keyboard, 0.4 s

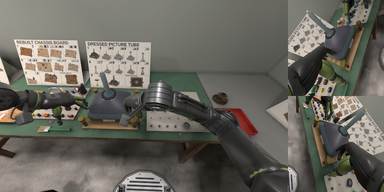R -42 403 260, 0 100 1, -68 -1 73, 61, tips 15 1 125, 20 96 127, 6 57 109, -10 40 66, -22 39 60. L -309 404 266, -1 100 2, -67 1 -75, 96, tips 15 12 123, 23 -102 126, 6 -106 125, -10 -40 66, -21 -39 60. Base. Head 2 47. Camera 524, 0 73 68, 100 0 0

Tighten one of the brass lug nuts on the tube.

R> z35 thumb 0 -3 -1 index 4 5 -1 middle 1 23 3
